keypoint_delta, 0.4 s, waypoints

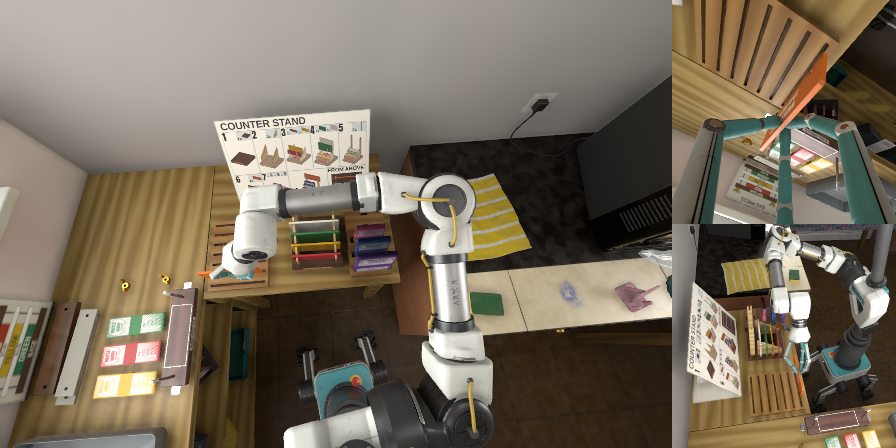R -297 737 153, -50 87 -5, 9 0 -100, 1, tips 0 -9 198, 4 4 198, -4 4 198. Camera 890, 0 93 37, 100 0 0

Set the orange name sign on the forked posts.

R598403584497501526502500471t500523491i477483487m524480485
